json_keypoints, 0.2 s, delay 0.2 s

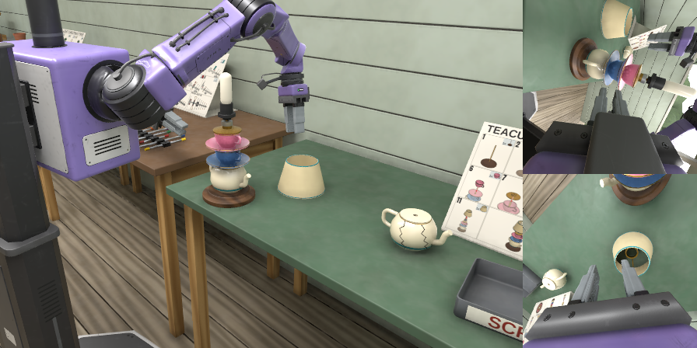R 575 -290 211, -12 -20 -97, 48 85 -23, 42. L 434 30 185, 8 -91 -40, 4 -39 92, 14. Base. Camera -458 -942 594, 74 55 -40, 60 -80 0
{"right": {"points": [589.6, -266.1, 328.2, 560.3, -315.7, 218.5, 589.8, -263.4, 204.4]}, "left": {"points": [424.1, 139.7, 232.8, 434.3, 23.2, 201.0, 433.0, 36.7, 169.5]}, "base": [0.0, 0.0, 0.000]}

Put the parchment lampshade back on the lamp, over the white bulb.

{"right": {"points": [625.5, -284.2, 257.3, 613.9, -347.0, 151.1, 624.5, -288.8, 133.5]}, "left": {"points": [424.1, 139.6, 232.7, 434.2, 23.1, 201.0, 433.0, 36.6, 169.5]}}
